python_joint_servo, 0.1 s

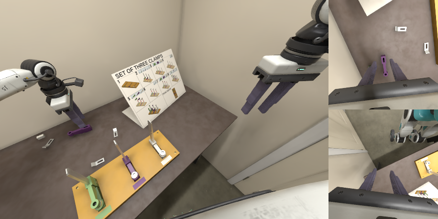R joints 109 80 -83 119 -74 110 -130, 339 -370 1068, 0 0 -100, 15 99 0, 50. L joints 86 40 -89 69 -92 88 -44, 571 296 906, 0 0 -100, -95 -30 0, 50. Torso joints 368. Base. Camera 149 -18 1338, 68 -15 -72, -22 -97 0
right.servo_j([1.901, 1.402, -1.454, 2.081, -1.295, 1.920, -2.261])
right.gripper.move(0.050)
left.servo_j([1.504, 0.694, -1.545, 1.202, -1.612, 1.541, -0.761])
left.gripper.move(0.050)
torso.move(0.368)
base.move(0.000, 0.000, 0.000)

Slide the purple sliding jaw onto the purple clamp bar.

left.servo_j([1.487, 0.700, -1.547, 1.213, -1.622, 1.516, -0.764])
